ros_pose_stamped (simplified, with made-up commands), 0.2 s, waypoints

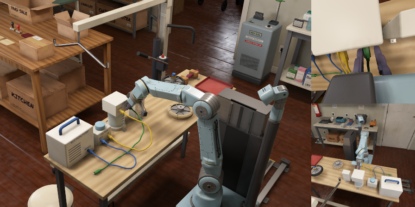R 117 -500 144, 1 -52 -85, -100 -2 0, 24. Base. Camera 1273 532 1174, -67 -50 -54, -62 78 6
pose: {position: {x: 0.1166, y: -0.4999, z: 0.1436}, orientation: {x: 0.687, y: -0.674, z: 0.192, w: 0.189}}
gripper: {position: 0.0241}
base: {forward: 0.0000, left: 0.0000, turn_left: 0.000}

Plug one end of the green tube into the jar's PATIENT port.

pose: {position: {x: 0.1179, y: -0.4865, z: 0.1637}, orientation: {x: 0.687, y: -0.675, z: 0.192, w: 0.190}}
